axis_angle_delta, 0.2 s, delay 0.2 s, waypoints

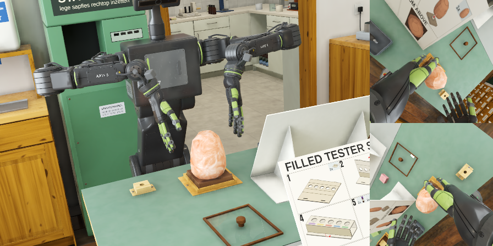R 462 -49 226, 14 89 -44, 27 -46 -84, 48, tips 68 88 86, 34 145 94, 6 156 99, -23 148 93, -49 122 84. L 461 51 225, 15 -88 -45, -27 -47 84, 47, tips 68 -88 87, 34 -145 95, 6 -156 98, -23 -147 94, -49 -123 83. Base. Camera 1752 -448 676, -91 27 -32, 32 94 -10

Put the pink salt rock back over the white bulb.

right position: -1.4 -2.3 4.3; rotation: 0.50 0.15 0.85 0.2; gripper: 4.9; thumb: 0.0 0.0 0.0; index: 0.0 0.1 -0.1; middle: 0.0 0.0 0.0; ring: 0.0 0.0 0.0; little: 0.0 0.2 -0.3
left position: -1.4 2.3 4.4; rotation: -0.70 0.14 -0.70 0.3; gripper: 4.8; thumb: 0.0 0.0 0.0; index: 0.0 -0.1 -0.1; middle: 0.0 -0.1 0.0; ring: 0.0 0.0 0.0; little: 0.0 0.0 0.0
base: 0.1 0.0 0.0
